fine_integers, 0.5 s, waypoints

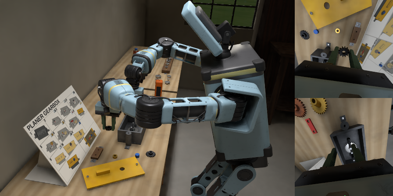R 491 -55 131, 1 0 -100, -100 7 -1, 47. L 552 185 143, 0 0 -100, 100 -1 0, 33. Base. Camera 231 1200 815, 13 -89 -44, -99 -16 4
49114,-5507,13075,-21356,22946,-43,4707,55199,18450,14345,-22368,-22038,-77,3295,0,0,0

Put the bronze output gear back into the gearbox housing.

54312,-20910,8610,-19849,24289,-37,4707,48029,2159,11978,-22370,-22018,-78,0,-17,0,-2
